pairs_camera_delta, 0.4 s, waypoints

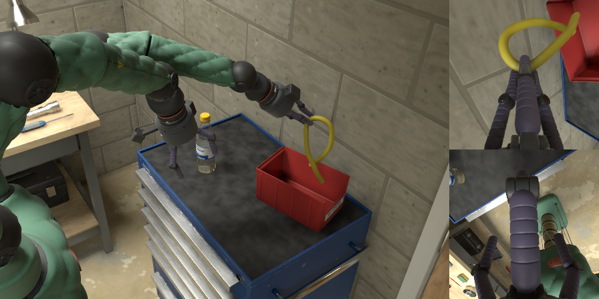R -79 22 1079, 22 65 72, 59 50 -63, 102. L 224 -83 1234, 75 39 53, -43 90 -5, 16. Camera 986, 0 -80 -60

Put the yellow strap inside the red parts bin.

R: position x=-38 y=+0 z=+147 rotation rx=+19.4 ry=+9.6 rz=-20.3 grip=+1 | L: position x=-1 y=+90 z=+90 rotation rx=+0.5 ry=+0.3 rz=-0.3 grip=-16
